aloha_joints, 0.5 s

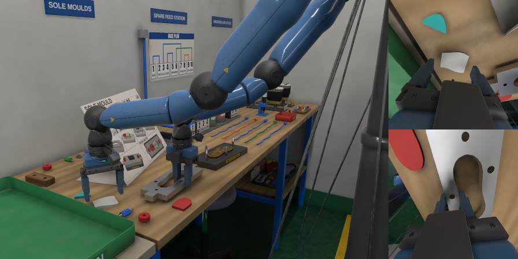R joints -47 34 41 1 -76 -45, 437 174 24, -2 0 -100, 100 4 -2, 30. L joints 20 31 50 0 -81 -51, 574 391 39, 0 0 -100, -52 -85 0, 87. Torso joints 831. Base. Camera -97 1017 477, 49 -83 -27, -86 -51 1
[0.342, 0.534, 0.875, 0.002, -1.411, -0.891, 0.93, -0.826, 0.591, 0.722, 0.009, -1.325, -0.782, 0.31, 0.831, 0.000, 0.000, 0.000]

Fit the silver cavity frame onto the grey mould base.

[0.341, 0.533, 0.876, 0.002, -1.411, -0.890, 0.93, -0.748, 0.448, 1.184, 0.004, -1.633, -0.821, 0.15, 0.831, 0.000, 0.000, 0.000]
